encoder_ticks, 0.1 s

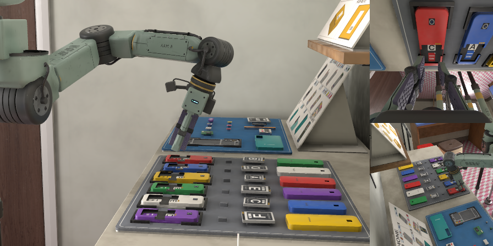R joints -72 107 87 110 -118 -106 -31, 582 135 57, -37 5 -93, -14 -99 0, 26. Torso joints 588. Base. Camera 551 -1239 369, 3 98 -19, 100 -3 1
1230,3263,3037,3296,708,843,1694,26,588,0,0,2048

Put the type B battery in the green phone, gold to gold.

1259,3256,3028,3259,746,874,1708,47,588,0,0,2048
